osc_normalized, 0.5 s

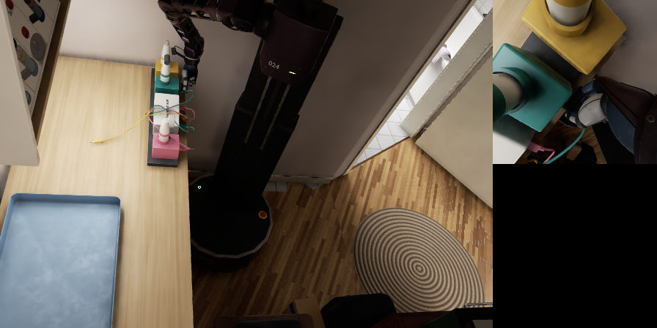R -55 -358 50, 76 30 -58, -55 -21 -81, 6, tips 15 31 103, 20 50 105, 5 49 105, -9 36 47, -18 35 42. Base. Camera 1213 37 1290, -64 -2 -77, -32 92 24

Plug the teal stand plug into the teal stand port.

[-0.006, -0.009, -0.015, 0.000, 0.000, 0.000, 1.00, 0.000, 0.000, 0.000, 0.000, 0.000, 0.000, 0.000, 0.000, 0.000, 0.000, 0.000, 0.000, 0.000, 0.000, 0.000, 0.000, 0.000, 0.000]
